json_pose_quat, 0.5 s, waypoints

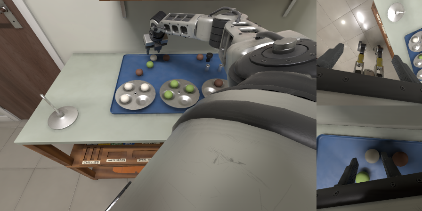R 551 -586 70, 41 -26 -87, -54 -84 0, 52. L 461 108 434, 0 0 -100, 0 -100 0, 110. Base. Head -51 52. Camera 87 -59 479, 39 -48 -79, -78 -63 0
{"right": {"position": [0.551, -0.586, 0.070], "rotation": [0.072, 0.929, -0.269, 0.244], "gripper": 0.052}, "left": {"position": [0.461, 0.108, 0.434], "rotation": [0.000, 1.000, 0.000, 0.000], "gripper": 0.110}, "base": [0.000, 0.000, 0.000], "head": [-0.890, 0.908]}

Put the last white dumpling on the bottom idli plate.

{"right": {"position": [0.558, -0.597, 0.061], "rotation": [0.070, 0.932, -0.239, 0.265]}, "head": [-0.893, 0.906]}
